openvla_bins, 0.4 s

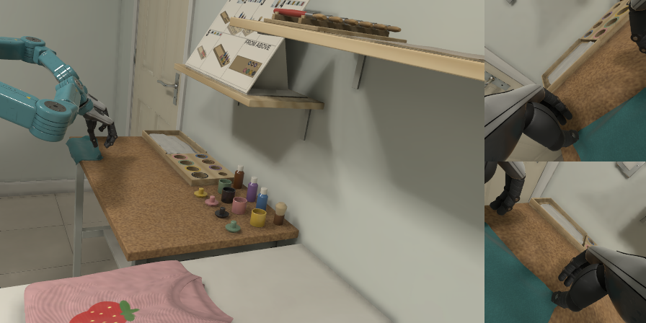R -499 -64 1570, -12 93 34, 87 -6 48, 21, tips 15 29 125, 21 65 125, 4 65 125. L -570 -130 1735, -12 94 33, -87 6 -49, 21, tips 15 -29 124, 21 -65 125, 4 -65 125. Base. Camera 563, 15 -94 -32

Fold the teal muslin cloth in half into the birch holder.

129 126 128 128 128 128 56 128 128 128 128 128 128 128 128 128 129 126 128 128 128 128 57 128 128 128 128 128 128 128 128 128 128 128 128
